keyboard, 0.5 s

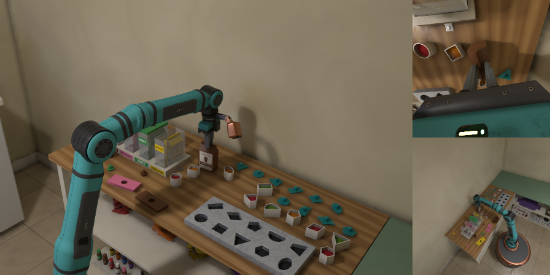R 30 974 1642, 0 100 0, 51 0 86, 17. Base. Camera 1103, 1 50 87, 100 -2 0

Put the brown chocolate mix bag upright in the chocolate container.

> s1 x8
